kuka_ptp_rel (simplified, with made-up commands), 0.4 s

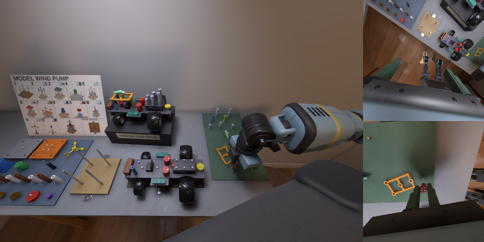R joints 104 73 -96 137 -106 81 -16, 337 -302 62, 0 0 -100, -99 16 0, 19. L joints 158 46 -84 105 -50 115 -110, 366 225 464, 0 0 -100, 0 -100 0, 110. Torso joints 407. Base. Head -20 45. Camera 189 -28 535, 67 -24 -71, -34 -94 0

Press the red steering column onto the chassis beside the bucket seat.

R: PTP_REL {A1 6.25, A2 -13.83, A3 3.84, A4 -1.54, A5 8.26, A6 6.37, A7 11.10}
R: GRIP(0.4)
L: PTP_REL {A1 -0.02, A2 0.02, A3 -0.01, A4 0.14, A5 0.04, A6 -0.07, A7 0.09}
